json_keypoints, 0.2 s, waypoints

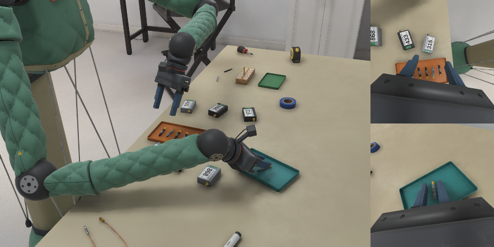R 842 -148 36, 60 56 -58, 68 -73 0, 24. L 506 -78 137, -20 -43 -88, -91 41 0, 66. Camera 949 -1106 767, -29 80 -53, 95 31 -5
{"right": {"points": [770.7, -215.4, 104.7, 827.2, -132.2, 35.7, 857.0, -163.9, 35.6]}, "left": {"points": [529.5, -27.3, 243.4, 466.7, -60.7, 137.6, 545.0, -96.1, 137.2]}}

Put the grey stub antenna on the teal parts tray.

{"right": {"points": [751.6, -232.2, 214.8, 790.8, -165.2, 120.6, 820.7, -196.9, 120.6]}, "left": {"points": [529.6, -27.9, 243.1, 467.1, -61.2, 137.0, 545.5, -96.5, 136.8]}}
